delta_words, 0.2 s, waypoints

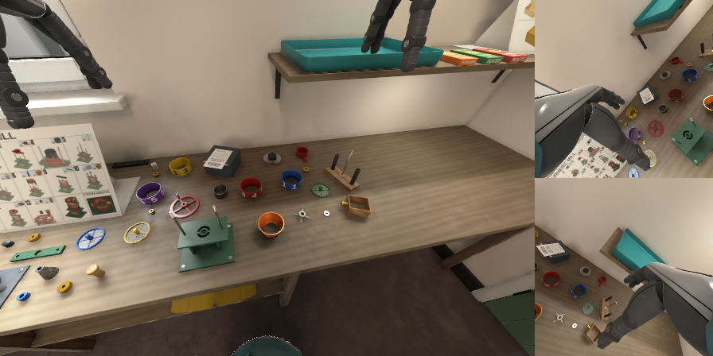R 174 53 315, 0 100 0, 0 0 100, 96, tips 15 -12 123, 21 106 124, 4 106 125. L -248 82 228, 0 100 0, 0 0 -100, 96, tips 15 12 123, 24 -105 124, 6 -106 125. Base. Head 0 45. Camera 521, 0 71 71, 100 0 0

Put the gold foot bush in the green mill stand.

R right 2 down 9 away 1 tipaway 0t500505501i500495501m500494500 L left 3 down 9 away 3 tipaway 0t500495501i500508501m500506500
